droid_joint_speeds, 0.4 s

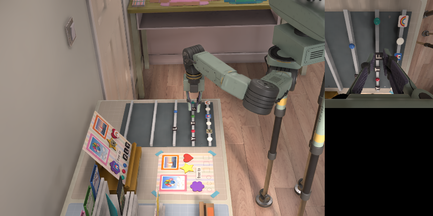R joints -50 108 78 130 69 87 30, 557 -117 59, 0 0 -100, -93 37 0, 21. Torso joints 558. Base. Camera 1050 1100 1031, -22 -77 -60, -95 32 -6

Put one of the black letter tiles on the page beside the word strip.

[-0.58, -0.14, -0.07, -0.05, 0.06, 0.16, 0.60, 0.87, 0.000, 0.000, 0.000, 0.000]
